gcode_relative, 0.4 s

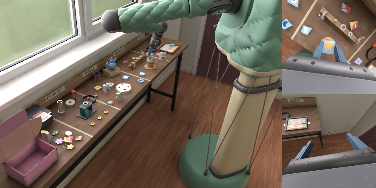R 659 -283 233, 74 34 -59, 56 -79 25, 110. L 515 393 125, 15 29 -94, 90 -44 1, 36. Base. Camera -1008 1116 927, 75 -33 -57, -38 -93 4

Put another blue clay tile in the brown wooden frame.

T2 G91 G1 X87.4 Y-89.7 Z-12.5 A0.1 B-2.4 C-10.6 S31.4
